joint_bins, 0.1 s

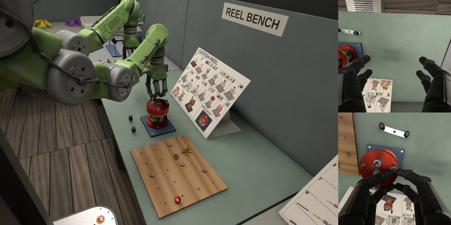R joints -43 38 12 56 130 135 74, 490 188 136, 1 0 -100, -15 99 0, 3, tips 17 -10 144, 18 10 144, -18 8 143, -18 -7 144. L joints 29 -15 82 49 113 156 -6, 446 401 203, 0 0 -100, -1 100 0, 108, tips 18 62 147, 18 -62 146, -18 -62 147, -18 62 147. Torso joints 784. Base. Camera 191 -527 588, 38 73 -57, 90 -42 6

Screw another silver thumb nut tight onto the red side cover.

128 127 129 128 127 129 125 21 128 124 128 128 133 129 128 132 129 128 124 129 128 128 128 128 128 128 128 219 128 128 128 128 128 128 128 128 128 128 128 128 128 128 128 128
